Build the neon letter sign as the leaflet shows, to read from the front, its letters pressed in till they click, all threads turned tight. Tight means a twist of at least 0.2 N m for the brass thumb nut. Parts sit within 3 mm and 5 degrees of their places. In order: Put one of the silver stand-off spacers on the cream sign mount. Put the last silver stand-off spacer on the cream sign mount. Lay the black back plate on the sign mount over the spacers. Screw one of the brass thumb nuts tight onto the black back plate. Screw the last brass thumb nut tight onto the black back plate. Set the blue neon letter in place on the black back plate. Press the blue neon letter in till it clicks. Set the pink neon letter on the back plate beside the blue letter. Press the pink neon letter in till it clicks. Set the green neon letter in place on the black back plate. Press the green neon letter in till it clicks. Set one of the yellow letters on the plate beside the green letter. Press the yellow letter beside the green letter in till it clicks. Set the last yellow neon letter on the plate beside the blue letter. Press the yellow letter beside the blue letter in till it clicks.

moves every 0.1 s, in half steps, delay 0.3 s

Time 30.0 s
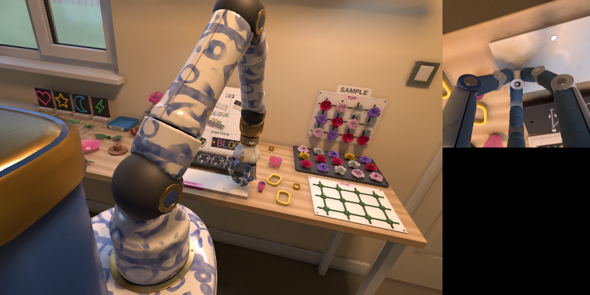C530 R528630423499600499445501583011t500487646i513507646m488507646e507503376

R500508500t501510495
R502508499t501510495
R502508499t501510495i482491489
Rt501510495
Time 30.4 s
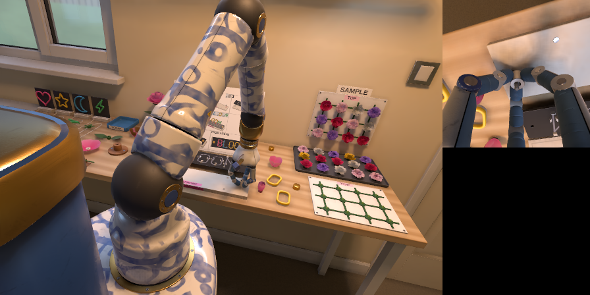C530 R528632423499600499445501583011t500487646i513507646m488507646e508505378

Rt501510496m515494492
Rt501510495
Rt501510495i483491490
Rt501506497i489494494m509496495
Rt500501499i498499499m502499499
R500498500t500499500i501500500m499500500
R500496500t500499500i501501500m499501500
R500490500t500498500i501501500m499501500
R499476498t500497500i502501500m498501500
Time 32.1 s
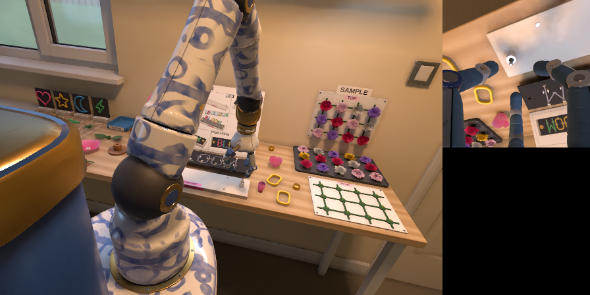C530 R525616425505599510454493589057t500463646i532518647m469518646e501495369

R443484521533528506500t500483500i516509500m484509500
R443486521513528515500t500483500i516509500m484509500
R442488523495528524500t500484500i516509500m484509500
R437490526480532530500t500487500i512507499m487507499
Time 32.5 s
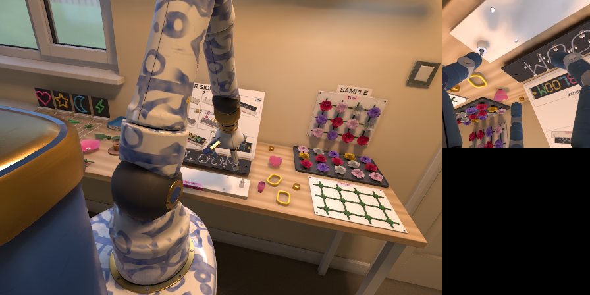C530 R514610429515591539474466590102t500441647i552530647m450529647e488488360

R432490526470532528500t500493500
R435490523471528521500t500495500m497502500
R444492518478524514500t500498500
R455494514487516510500
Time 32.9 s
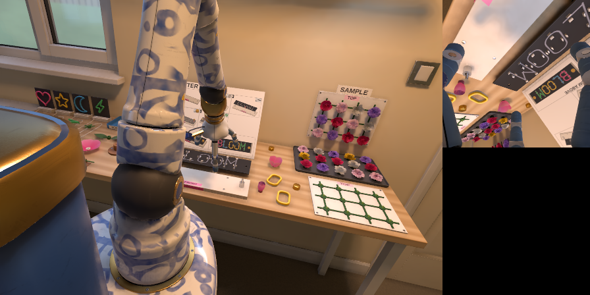C530 R501608434508595529502470595142t500421647i570540647m431540647e482488361

R469496510493510504500
R485498506
hold
hold
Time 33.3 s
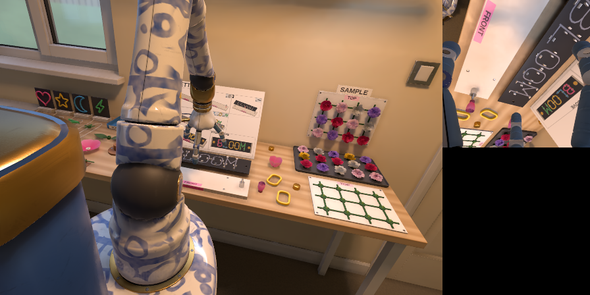C530 R489606437502599514519485597142t500418647i571541646m429541647e477490368

R503504514503500501500
R505510529504500500500
R508516546511500499500
R509520557513500499500
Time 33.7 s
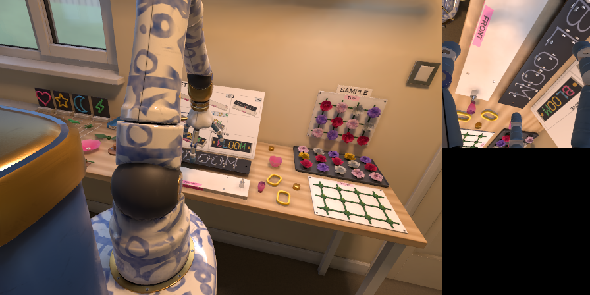C530 R488606438502599514521486597142t500418647i571541646m429541647e476491368

R510522568505498502500
R511526577494498501500
R512530578480500502500
R511532572474500503500
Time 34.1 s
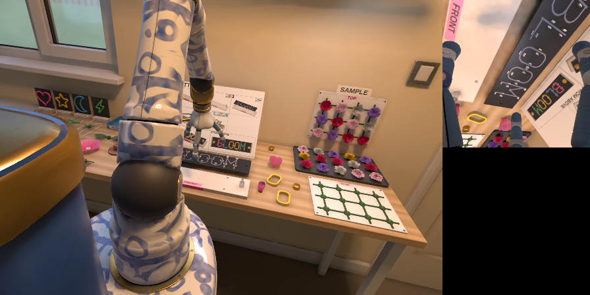C530 R490609447503598520521480596142t500418647i571541646m429541647e477494374

R508534560477500504500
R506534543483500503500
R503532521
R501530506
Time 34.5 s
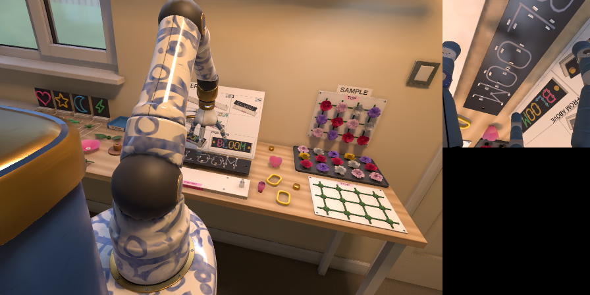C530 R492617465500600505520495598142t500418647i571541646m429541647e479508392

R500518500
hold
R500500500500500500500
hold
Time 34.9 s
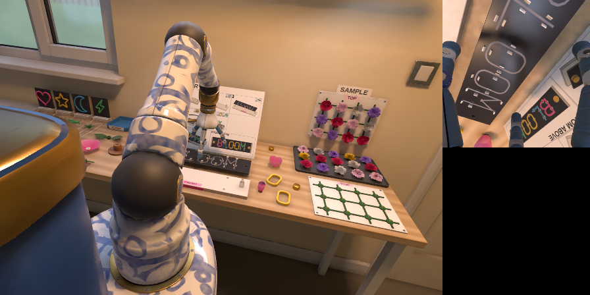C530 R493624469500600499520501598142t500418647i571541646m429541647e481519400

hold
R502514499
R502530499
R500544500
R500548500
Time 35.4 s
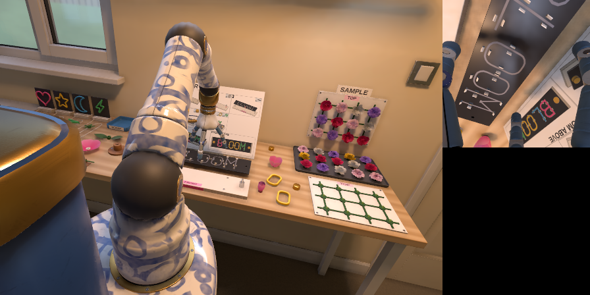C530 R493624469500600499520501598142t500418647i571541646m429541647e481520400

R499542498
R500528500
R500514500
hold
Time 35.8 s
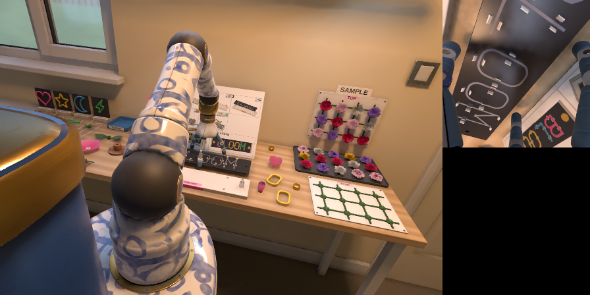C530 R493634469500600499520501598142t500418647i571541646m429541647e481524403

hold
Rt500503500i497498500m502498500
Rt500505500i495497500m504497500
Rt500505500i495497500m504498500
Rt500504500i496498500m504498500
Rt500498500i496498500m504498500
Ri495497500
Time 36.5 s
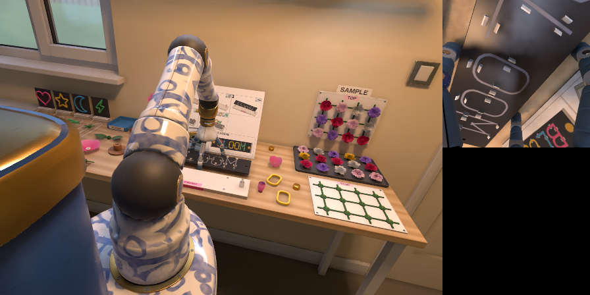C530 R493636469500600499520501598140t500422647i567539647m432539647e481526404

Ri501500500m504498500
Ri502501500m504498500
hold
Rm503498500
Rm503497500
Rm504497500
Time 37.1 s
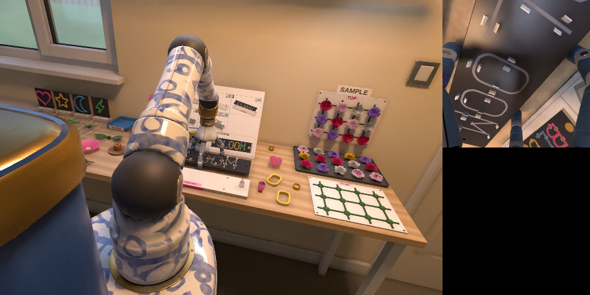C530 R493636469500600499520501598134t500420647i565537646m439536647e481526404

Rt500507501i494496502m504497501
Rt500512502i488493503m510494502
Rt500515503i483490503m515491502
hold
R499500498499500498500t500515502i487491501m513490501
hold
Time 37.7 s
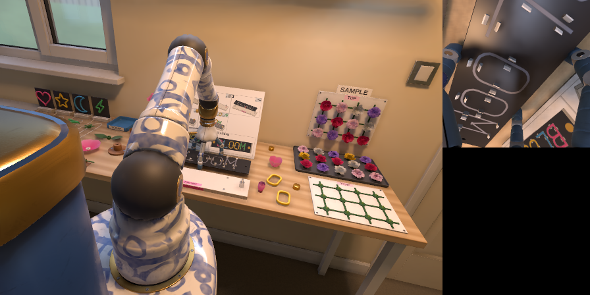C530 R493636469500600499520501598127t500423647i561536648m443535647e481526404

R500500500
R502496499
R502480499
R500458500
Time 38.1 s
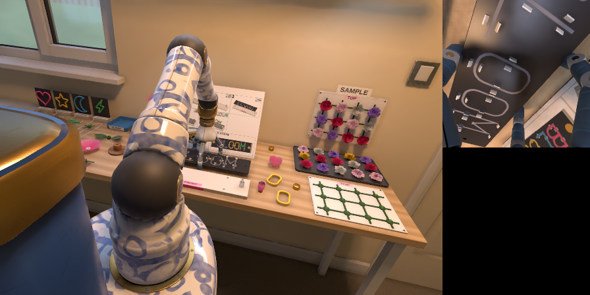C530 R493636469500600499520501598118t500424646i553535648m448535648e481526404

R499434494
R495418480
R491424450501500502500
R485444419
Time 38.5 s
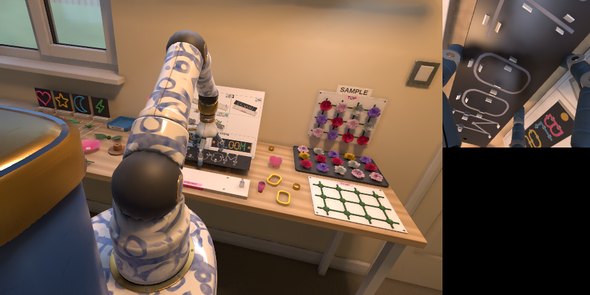C530 R493631469500600499520501598118t500424646i552535648m449535648e481524403

R480472399
R478496391
R479514406
R486528430
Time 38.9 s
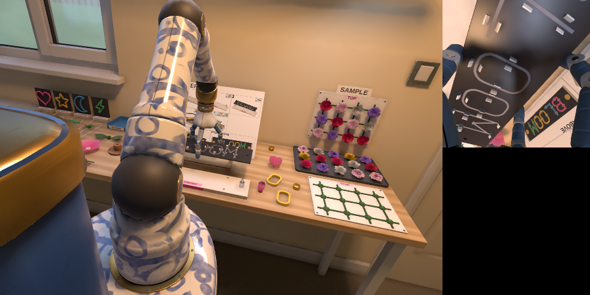C530 R490617456500600501520500598118t500424646i552535648m449535648e479509392

R493536463
R498536488t500514503i493491501m509488501
R499522498
R500506500
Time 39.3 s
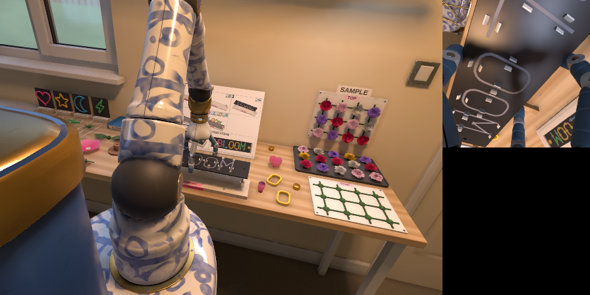C530 R487620439500600500520500598118t500424646i552535648m449535648e477499382

hold
hold
hold
R500502500
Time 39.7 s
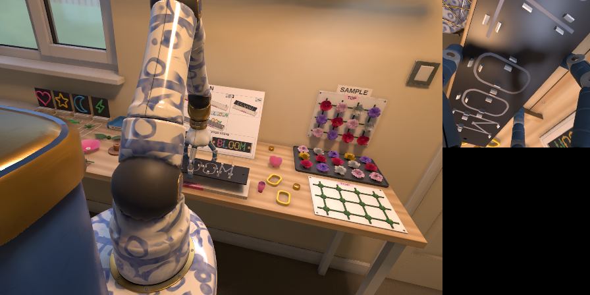C530 R486625437500600500520500598118t500424646i552535648m449535648e478501384

R500506500
R499508498
R499508498
R500508500
R500510500
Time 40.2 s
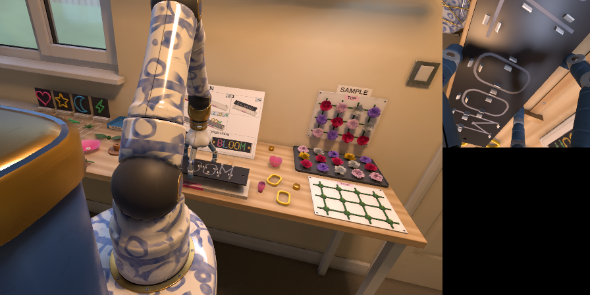C530 R486626437500600500520501598118t500424646i552535648m449535648e478501384

R500510500
R500508500
R500508500
R500508500
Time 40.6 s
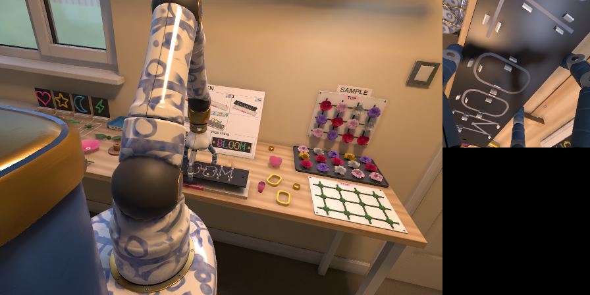C530 R486628437500600499520501598118t500424646i552535648m449535648e478503386

R500508500
R500508500
hold
hold
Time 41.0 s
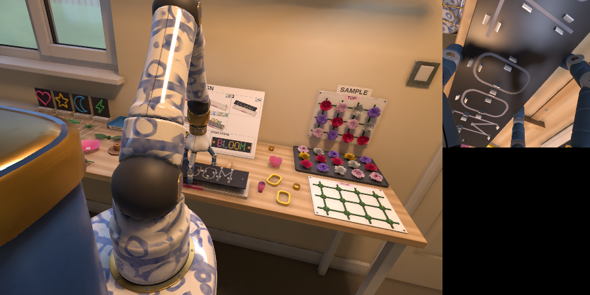C530 R486630437500600499520501598117t500424646i552535649m450534648e478504387

hold
R500500500t500512503i495493501m506493501
Rt500505503i505499501m496499502
Rt500497501i515505499m484505500
Rt500495500i518506498m481507498
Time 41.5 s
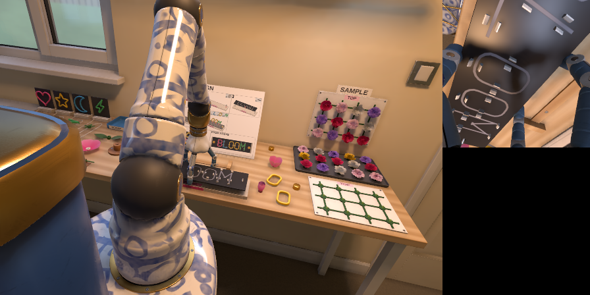C530 R486631437499600500520501598117t500423646i552535648m450534648e478504388

Ri517505497m482506497
Rt500497500i508502498m491503498
Rt500499500i502500499m497500499
Rm501499500
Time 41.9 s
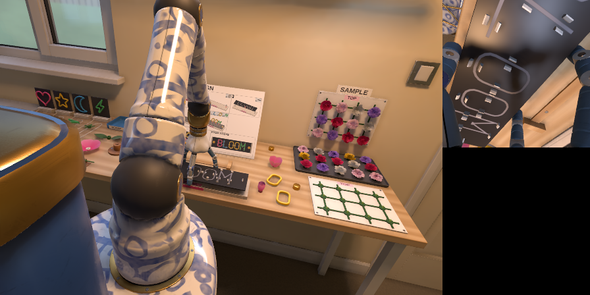C530 R486631437500600499520501598142t500419647i567540648m434540648e478504388

R500492500t500501500i499500500
R500480500
R499470498
R499464498
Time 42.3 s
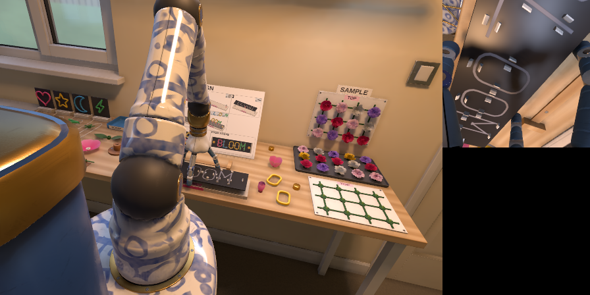C530 R486631437500600499520501598142t500417646i571541646m429541646e478504388

R500470500
hold
hold
hold
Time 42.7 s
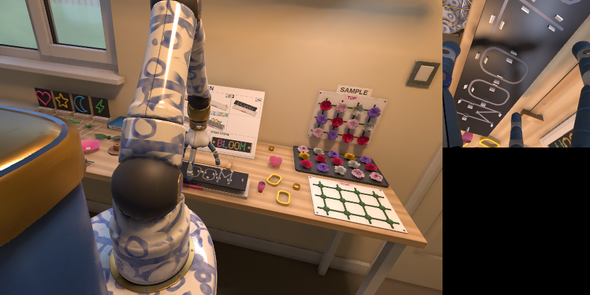C530 R486625437500600500520500598142t500418647i571541646m429541646e478501384

R503482498502496499500t500506500i495497500m505497500
R508464498506492499500t500511500i490494500m510494500
R520456495518484495500t500512500i490494500m510494500
R534458495527476492500t500509500i490494500m510494500
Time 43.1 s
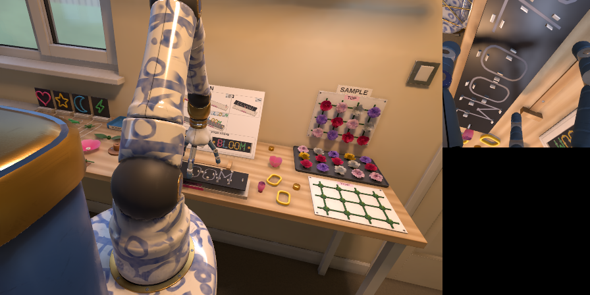C530 R486624437500600500520500598142t500418647i571541646m429541647e478501383

R547466494538472486500t500507500i490494500m510494500
R558474493544470480500t500505500i490494500m510494500
R564482492541468475500t500505500i490494500m510494500
R569490491531466469500t500506500i490494500m510494500
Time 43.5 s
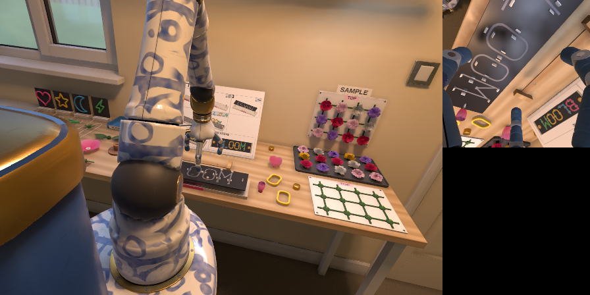C530 R492615437503599516506484599118t500432647i558533647m442533647e479494374

R577494491515462466500t500508500i490494500m510494500
R585496492501456465500t500509500i490494500m510494500
R590498493490452462500t500509500i490494500m510494500
R594500491485452460500t500509500i489494500m511494500
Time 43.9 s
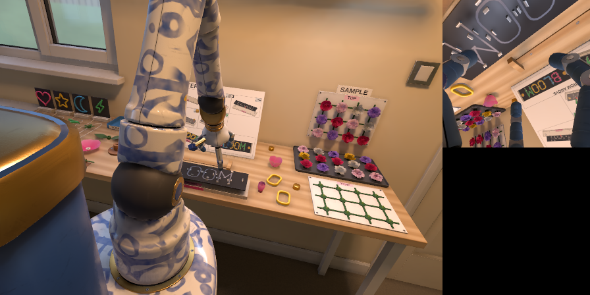C530 R506611436514589543475461589094t500439647i546526647m455526647e484489364

R594500491483452461500t500508500i489494500m511494500
R594498491481450462500t500510500i489494500m511494500
R595498493479450463500t500512500i491495500m506496500
R593498494479450463500t500512500i495497500m505497500
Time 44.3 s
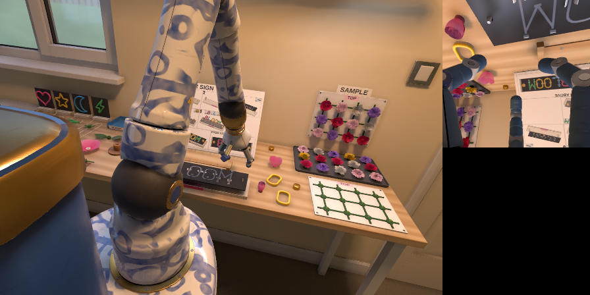C530 R526611434522587544436479574068t500451647i533519647m467519647e490490364

R595498493480450465500t500513500i497498500m504498500
R592498492478454469500t500502499i497499499m503498499
R586500493472458479500t500504498i492496497m508495497e574524477
R578500495466464492500t500505500i499500500m501500500e593536469
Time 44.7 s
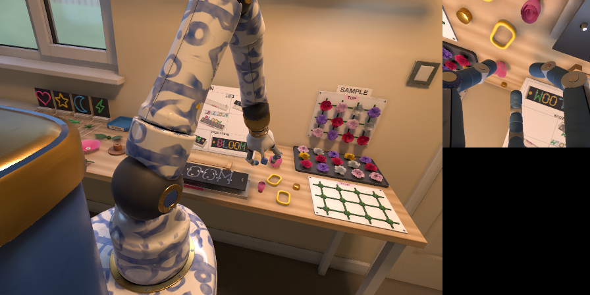C530 R547611433529587541411509544045t500465647i524514647m475514647e500493364

R572498498461468508500t500505499i497498499m503498499e604554469
R568498499456470520500t500507498i494496497m507496497
R564502499457470526500t500502501i503501501m498501501
R561508498463472528500
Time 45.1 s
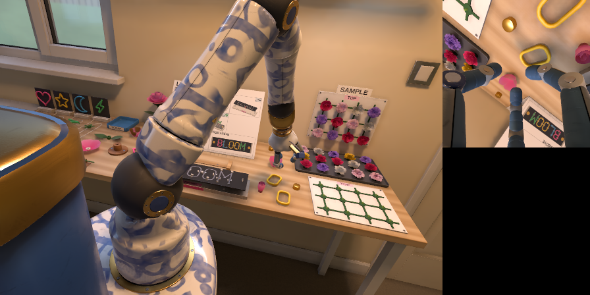C530 R565611432527592529404525511033t500472646i520512646m480512646e517499359

R554514497473476522500
R545520498483480514500t500499500
R527528499491488508500
R509534500
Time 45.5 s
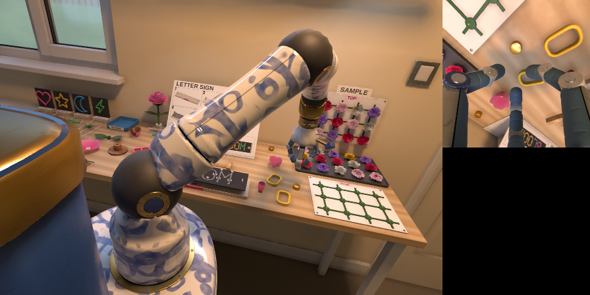C530 R578612431505600505401506485033t500475647i521512646m479512646e536517361

R502522499
R500506500501500497500
hold
hold
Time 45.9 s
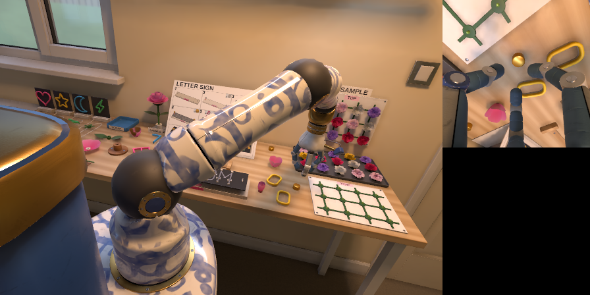C530 R582618431499600499403499477035t500474647i522513647m478512647e541529366

hold
R500512500
R498526501
R494542501
